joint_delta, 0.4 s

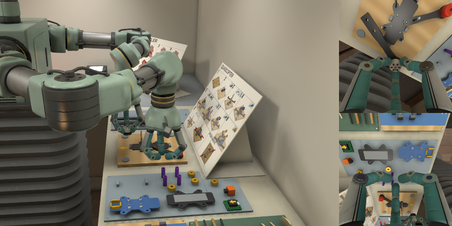R joints 92 57 -91 113 -124 109 50, 451 -296 128, 0 0 -100, -87 49 0, 14, tips 0 -16 133, 13 7 132, -12 7 133. L joints 87 8 -90 115 -130 112 43, 360 -36 100, 1 1 -100, 89 -45 0, 21, tips 0 19 145, 16 -9 146, -16 -9 146. Torso joints 360. Base. Camera 364 -1097 572, 12 92 -37, 99 -12 2

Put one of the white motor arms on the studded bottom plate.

R500498500500500501501499t500500500i500500500m500500500 L504421470437519453366485t500482491i477513484m523513485 B500500500
